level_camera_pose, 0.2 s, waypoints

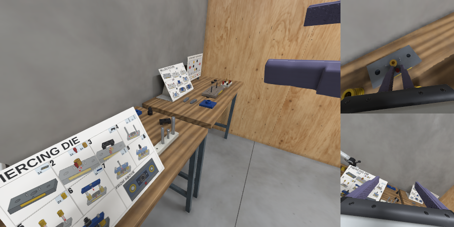R 156 4 196, -67 7 74, 65 -42 63, 128. L -593 474 340, -33 81 49, 82 0 57, 23. Base. Head 5 28. Camera 1400, 0 47 88, 100 0 0
R539501299433507574565458563128 L352618335467581549582500557023 B500500500 E500500

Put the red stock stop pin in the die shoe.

hold
